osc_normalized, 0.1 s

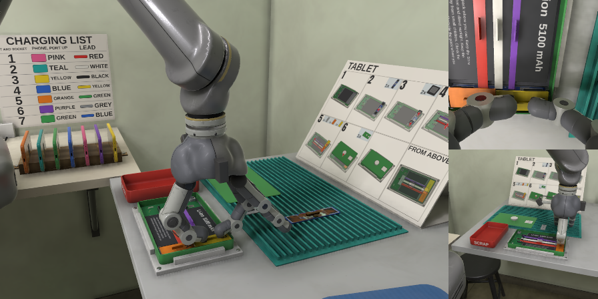R 417 -361 828, 4 0 -100, 98 -17 4, 11, tips 0 -19 158, 30 115 164, 0 15 160, -30 118 163. Camera 146 -830 1152, 51 81 -31, 85 -53 0

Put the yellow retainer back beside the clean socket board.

[0.004, -0.005, -0.004, 0.000, 0.000, 0.000, 0.90, 0.000, 0.000, 0.000, 0.000, 0.000, 0.000, 0.000, 0.000, 0.000, 0.000, 0.000, 0.000]
